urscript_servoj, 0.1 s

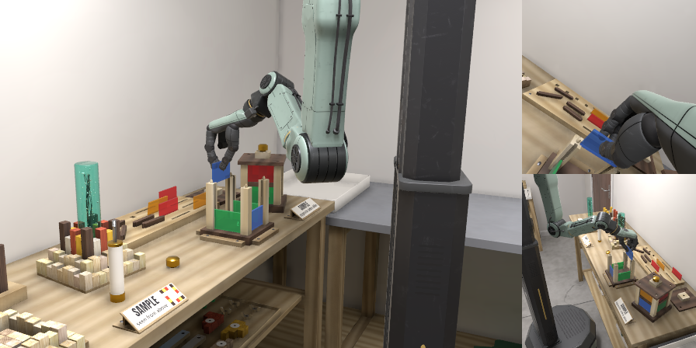R joints 65 -2 118 33 -82 -41, 389 -345 172, 16 -5 -99, 94 -30 17, 1, tips 19 45 148, 31 64 150, 8 66 149, -14 52 67. Torso joints 834. Base. Camera -4 1083 467, 19 -96 -21, -98 -19 1
servoj([1.1263, -0.0283, 2.0627, 0.5700, -1.4299, -0.7233])
rq_move(253)
set_thumb([0.019, 0.045, 0.148])
set_index([0.031, 0.064, 0.150])
set_middle([0.008, 0.066, 0.149])
set_ring([-0.014, 0.052, 0.067])
set_torso([0.834])
set_base([0.000, 0.000, 0.0000])

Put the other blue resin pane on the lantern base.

servoj([1.1262, -0.0319, 2.0529, 0.5707, -1.4189, -0.7304])
rq_move(255)
set_thumb([0.021, 0.062, 0.142])
set_index([0.029, 0.055, 0.147])
set_middle([0.008, 0.059, 0.146])
set_base([0.000, 0.000, 0.0004])
